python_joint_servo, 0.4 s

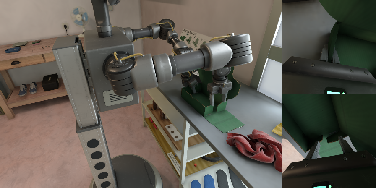R joints 99 14 -115 87 -66 5 77, 581 -133 75, 10 -1 -100, 99 -6 10, 62. L joints 93 7 -117 98 -66 -25 7, 562 87 27, 41 5 -91, 10 -100 -1, 9. Torso joints 725. Base. Camera -10 -798 654, 20 83 -53, 96 -28 -7
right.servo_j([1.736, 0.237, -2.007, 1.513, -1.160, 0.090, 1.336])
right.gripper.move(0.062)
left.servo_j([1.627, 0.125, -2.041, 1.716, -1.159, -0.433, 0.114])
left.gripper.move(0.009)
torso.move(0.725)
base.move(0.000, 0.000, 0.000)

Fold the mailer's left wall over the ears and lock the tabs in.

right.servo_j([1.716, 0.233, -2.017, 1.497, -1.149, 0.083, 1.329])
left.servo_j([1.632, 0.112, -2.060, 1.767, -1.183, -0.544, 0.193])
left.gripper.move(0.007)
